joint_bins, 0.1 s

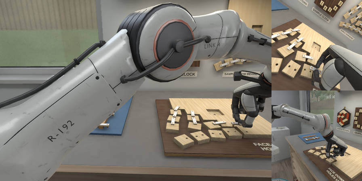R joints 83 49 53 12 73 -87, 271 -727 61, -3 5 -100, 89 -45 -5, 0, tips 24 50 155, 26 79 157, 9 63 90, -14 60 80, -31 59 72. Torso joints 524. Base. Camera -145 -185 389, 90 -28 -32, -30 -95 -1

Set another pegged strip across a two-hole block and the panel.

128 130 126 127 128 128 0 128 128 128 128 128 128 128 128 128 128 128 128 128 128 128 128 128 128 128
